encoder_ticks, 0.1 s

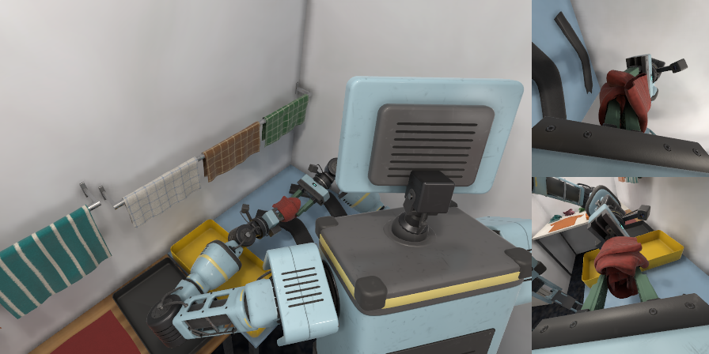R joints 62 -4 -32 75 87 -91 114, 449 117 213, -41 83 -38, 89 45 0, 43. L joints 36 60 -39 124 -70 17 -168, 439 137 213, 47 -87 -14, -29 -30 91, 4. Torso joints 463. Base. Camera -265 391 1099, 70 -17 -70, -21 -98 2
2759,2006,1684,2900,3034,1007,3349,43,2456,2730,1607,3460,1251,2236,132,4,463,0,0,2048

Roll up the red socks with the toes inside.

2761,2005,1685,2895,3034,1007,3347,40,2455,2730,1608,3461,1252,2238,130,5,463,0,0,2048
